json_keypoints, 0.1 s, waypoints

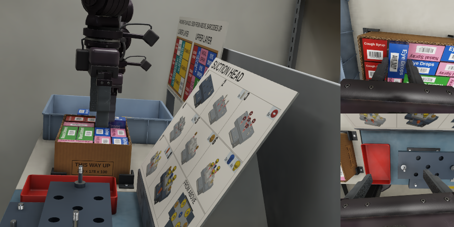R 409 -348 221, 0 0 -100, 0 -100 0, 110. L 489 36 125, 0 0 -100, -12 -99 0, 38. Base. Camera 312 -1156 409, 27 94 -22, 96 -26 9
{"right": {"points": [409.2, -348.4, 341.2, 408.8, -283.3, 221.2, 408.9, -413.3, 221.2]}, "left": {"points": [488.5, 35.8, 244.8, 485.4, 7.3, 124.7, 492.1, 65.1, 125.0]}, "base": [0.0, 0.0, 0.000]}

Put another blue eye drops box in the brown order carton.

{"right": {"points": [408.6, -348.4, 340.0, 408.5, -283.4, 220.0, 408.4, -413.4, 220.0]}, "left": {"points": [487.1, 36.7, 231.9, 486.0, 11.3, 111.8, 491.8, 63.2, 112.1]}, "base": [0.1, -0.1, 0.000]}
